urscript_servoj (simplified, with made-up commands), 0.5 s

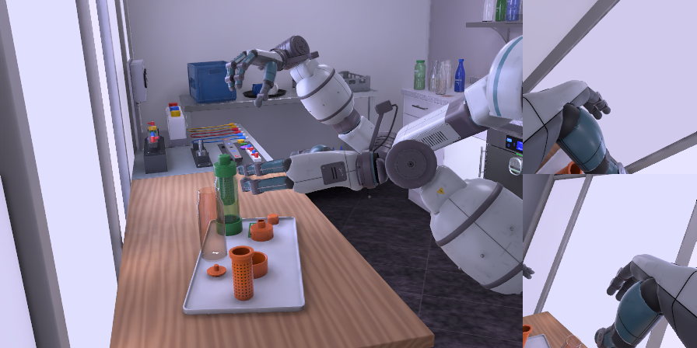R joints 40 53 36 103 89 -72 -11, 641 -592 400, 56 39 -73, 76 13 64, 64, tips 21 16 153, 30 100 155, 6 100 154. L joints 67 12 -39 107 27 -51 103, 784 -186 317, 18 -97 -15, -98 -20 8, 104, tips 22 4 153, 30 -120 155, 6 -121 154. Torso joints 476. Camera 1197 619 576, -41 -86 -29, -89 45 -5
right: servoj([0.6973, 0.9292, 0.6255, 1.7916, 1.5448, -1.2563, -0.1895])
right: rq_move(118)
right: set_thumb([0.021, 0.016, 0.153])
right: set_index([0.030, 0.100, 0.155])
right: set_middle([0.006, 0.100, 0.154])
left: servoj([1.1747, 0.2172, -0.6722, 1.8696, 0.4709, -0.8861, 1.7924])
left: rq_move(31)
left: set_thumb([0.022, 0.004, 0.153])
left: set_index([0.030, -0.120, 0.155])
left: set_middle([0.006, -0.121, 0.154])
set_torso([0.476])

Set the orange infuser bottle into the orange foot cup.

right: servoj([0.7939, 1.0668, 0.4006, 1.6877, 1.6055, -1.3570, -0.4797])
right: rq_move(117)
right: set_thumb([0.021, 0.015, 0.153])
left: servoj([1.1951, 0.1447, -0.7994, 1.7568, 0.3509, -0.8407, 1.8150])
left: set_index([0.030, -0.121, 0.154])
